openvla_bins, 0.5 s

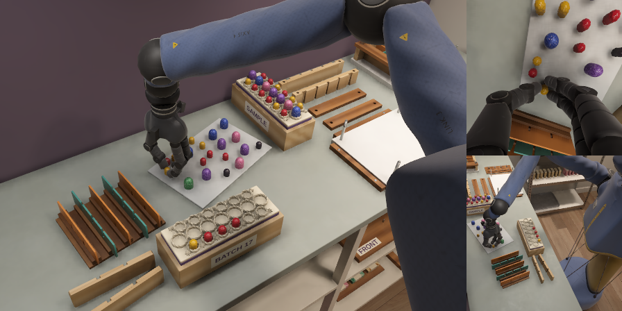R -169 24 1155, -4 72 69, 87 36 -32, 6, tips 0 -16 177, 15 9 177, -15 16 179. Camera 866, 4 -72 -69

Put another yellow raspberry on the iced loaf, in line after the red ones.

150 103 77 128 128 128 0 128 128 128 128 128 128 128 128 128
